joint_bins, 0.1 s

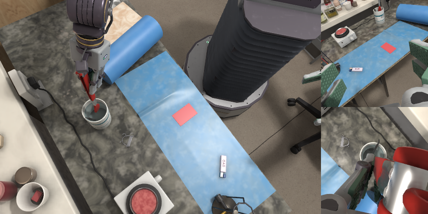R joints -28 109 30 85 -80 72 18, 611 -604 245, 35 -8 -93, -22 -97 0, 12. L joints 52 38 -36 115 -92 68 -12, 549 6 287, 23 -83 -50, -95 -30 6, 112. Torso joints 214. Camera 859 -395 847, -34 0 -94, -19 98 7

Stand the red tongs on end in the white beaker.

128 123 125 134 121 122 132 13 128 128 128 128 128 128 128 255 128
